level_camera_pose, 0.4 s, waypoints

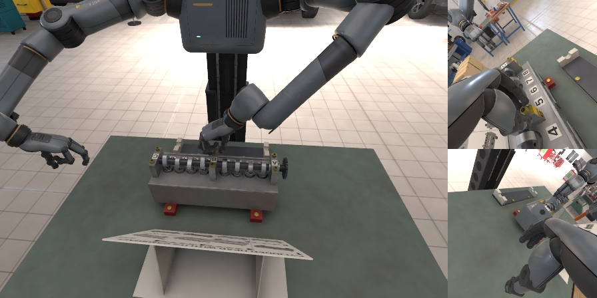R -502 518 487, 0 100 -1, 97 0 25, 72, tips 17 2 124, 28 91 125, 6 91 125, -13 40 67. L -36 510 529, 2 100 1, 100 -2 -4, 19, tips 17 -29 124, 25 -64 124, 6 -65 125, -13 -40 67. Base. Camera 704, -1 69 72, 100 2 0
R374630372500600499597500525072t500500500i500500500m500500500r500500500 L491627382502600501600498496019t500500500i500500500m500500500r500500500 B500500500

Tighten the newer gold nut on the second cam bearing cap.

L491627382500600500589500545019t500501500i500501500
